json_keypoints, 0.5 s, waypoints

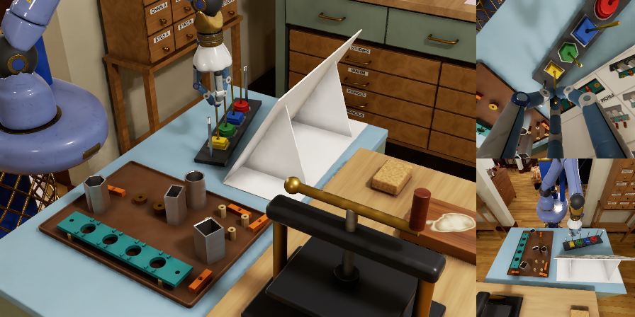R 473 240 949, 3 1 -100, 92 40 3, 1, tips 0 -9 146, 8 4 146, -7 3 146. Base. Camera 1264 -802 1660, -48 68 -56, 83 56 -3
{"arm": {"points": [469.4, 239.5, 1068.5, 463.2, 236.3, 948.3, 482.2, 244.5, 948.9], "thumb": [0.0, -8.9, 145.9], "index": [7.6, 3.8, 146.3], "middle": [-6.9, 3.2, 146.4]}, "base": [0.0, 0.0, 0.000]}

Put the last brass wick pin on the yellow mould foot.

{"arm": {"points": [469.4, 240.0, 1055.7, 463.6, 237.0, 935.5, 481.9, 244.9, 936.0], "thumb": [0.0, -4.1, 143.3], "index": [1.1, 0.7, 142.9], "middle": [-0.6, -0.5, 142.5]}, "base": [0.1, 0.0, 0.000]}
